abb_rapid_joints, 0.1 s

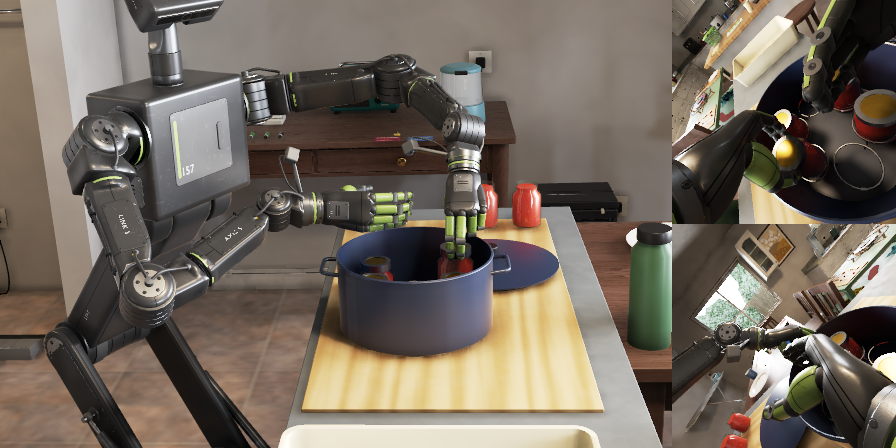R joints 45 24 -68 119 -8 -42 144, 451 125 1041, 14 99 -8, 99 -14 0, 86, tips 15 -4 125, 21 98 126, 4 97 125, -13 98 122, -28 98 106. L joints 98 38 -108 75 119 -48 -34, 584 151 948, -2 2 -100, -49 87 3, 50, tips 16 -14 124, 24 -79 125, 6 -79 125, -10 -43 56, -22 -42 51. Torso joints 410. Base. Camera 1488 -1437 1634, -56 76 -33, 81 58 -5
T_ROB_R: MoveAbsJ [44.7,23.6,-67.6,118.9,-8.2,-42.0,143.7], vmax, fine, tool0;
T_ROB_R: g_MoveTo 86.0;
T_ROB_R: Set_thumb [14.8,-3.5,124.5];
T_ROB_R: Set_index [20.6,97.6,125.6];
T_ROB_R: Set_middle [3.8,97.3,125.2];
T_ROB_R: Set_ring [-12.7,97.6,121.7];
T_ROB_R: Set_little [-28.2,98.1,105.7];
T_ROB_L: MoveAbsJ [98.3,37.6,-108.1,75.3,119.3,-47.9,-33.9], vmax, fine, tool0;
T_ROB_L: g_MoveTo 50.2;
T_ROB_L: Set_thumb [15.7,-13.5,124.3];
T_ROB_L: Set_index [24.3,-78.8,125.3];
T_ROB_L: Set_middle [6.4,-78.6,125.3];
T_ROB_L: Set_ring [-9.9,-42.8,55.9];
T_ROB_L: Set_little [-21.8,-41.5,51.2];
Set_torso [409.9];
Set_base [0.0,0.0,0.0];

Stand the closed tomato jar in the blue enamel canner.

T_ROB_R: g_MoveTo 85.9;
T_ROB_R: Set_thumb [14.6,-3.5,124.5];
T_ROB_R: Set_index [20.6,98.1,125.4];
T_ROB_R: Set_middle [3.6,98.2,125.0];
T_ROB_R: Set_ring [-12.6,97.8,121.4];
T_ROB_R: Set_little [-28.3,98.2,105.9];
T_ROB_L: MoveAbsJ [96.3,37.4,-107.9,74.8,118.7,-46.7,-34.6], vmax, fine, tool0;
T_ROB_L: g_MoveTo 34.9;
T_ROB_L: Set_thumb [16.7,-49.5,114.3];
T_ROB_L: Set_index [22.0,-60.8,121.6];
T_ROB_L: Set_middle [6.0,-62.0,120.4];
T_ROB_L: Set_ring [-10.2,-42.2,55.9];
T_ROB_L: Set_little [-21.4,-41.5,51.1];
Set_base [0.1,-0.2,0.0];
